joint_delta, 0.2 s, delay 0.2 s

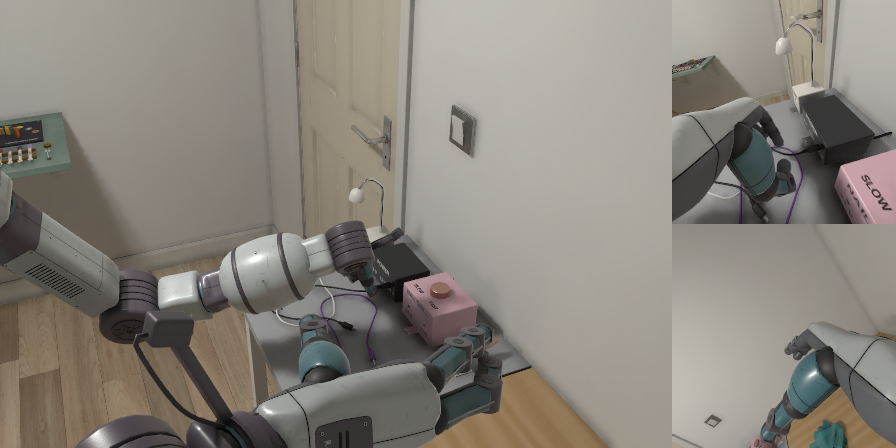R joints 33 68 3 121 -95 44 -101, 629 -308 610, 30 92 -26, 95 -31 2, 119, tips 21 -14 152, 30 130 154, 6 130 155. L joints 35 18 -3 84 -24 -101 107, 720 509 67, 32 13 -94, 34 -94 -1, 13, tips 24 -35 133, 26 -82 135, 9 -55 93. Torso joints 551. Base. Camera 541 -753 994, 8 85 -51, 99 -10 -1

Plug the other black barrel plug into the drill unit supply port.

R502500499500500501500500t500500500 L336605516698712640250500t500500500i500500500m500500500 B500500500
